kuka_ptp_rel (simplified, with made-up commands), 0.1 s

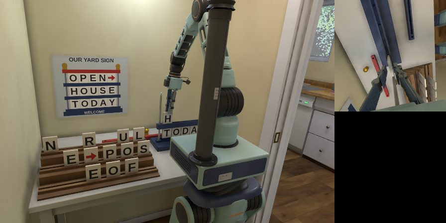R joints -2 23 -7 108 12 50 -102, 485 2 223, -1 11 -99, -100 -1 1, 24. Torso joints 432. Base. Camera -571 482 572, 87 -39 -30, -39 -92 6

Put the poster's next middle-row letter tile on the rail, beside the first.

PTP_REL {A1 -0.18, A2 -2.08, A3 -0.04, A4 -1.77, A5 -0.73, A6 3.74, A7 1.04}
